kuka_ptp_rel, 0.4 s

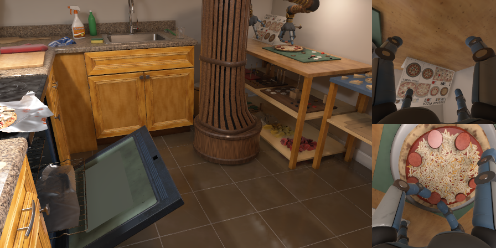R joints 18 74 -94 72 77 -82 -87, 765 -26 867, -2 0 -100, -79 61 1, 28, tips 0 -23 163, 137 0 165, 0 25 163, -137 0 164. L joints 26 11 -24 125 -1 -99 -37, 687 302 946, 58 10 -81, -69 60 -41, 195, tips 0 110 179, 110 0 179, 0 -110 179, -110 0 179. Torso joints 368. Base. Camera -1848 -1466 1353, 61 66 -43, 74 -68 0

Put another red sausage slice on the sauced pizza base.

R: PTP_REL {A1 -6.15, A2 -1.74, A3 0.89, A4 -9.85, A5 -0.72, A6 2.46, A7 -5.16}
R: GRIP(13.9)
L: PTP_REL {A1 0.00, A2 -0.03, A3 -0.01, A4 0.06, A5 -0.02, A6 -0.01, A7 0.00}
